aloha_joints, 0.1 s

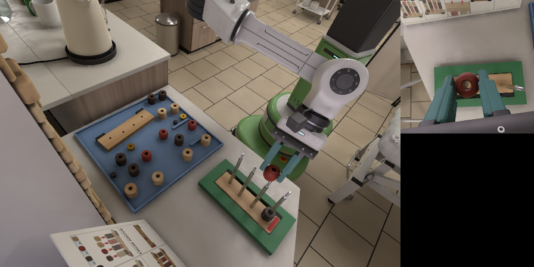R joints 4 84 -108 126 45 -87 -74, 697 375 949, 47 19 -86, 38 -93 0, 33. Torso joints 432. Base. Camera 1004 497 1366, -37 -52 -77, -88 47 11
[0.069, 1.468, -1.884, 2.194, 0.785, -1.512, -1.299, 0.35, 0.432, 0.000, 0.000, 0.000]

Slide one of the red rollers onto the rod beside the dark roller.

[0.047, 1.464, -1.879, 2.186, 0.787, -1.519, -1.288, 0.25, 0.432, 0.000, 0.000, 0.000]
